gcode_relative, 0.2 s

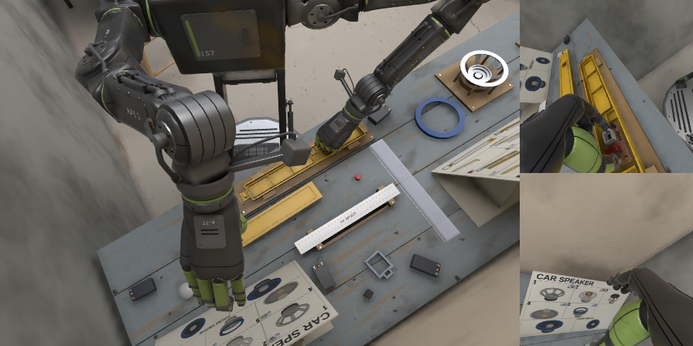R 609 60 462, -1 0 -100, 100 0 -1, 96, tips 15 -12 123, 21 106 124, 4 106 125, -13 107 122, -28 104 102. L 224 263 38, 1 3 -100, -53 85 2, 20, tips 15 -20 124, 16 -67 125, 6 -45 63, -10 -42 56, -22 -42 51. Base. Camera 675 134 951, -37 -8 -93, 1 100 -8

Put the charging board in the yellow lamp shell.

T2 G91 G1 X-0.2 Y-0.4 Z-2.0 A0.0 B0.0 C0.0 S5.3
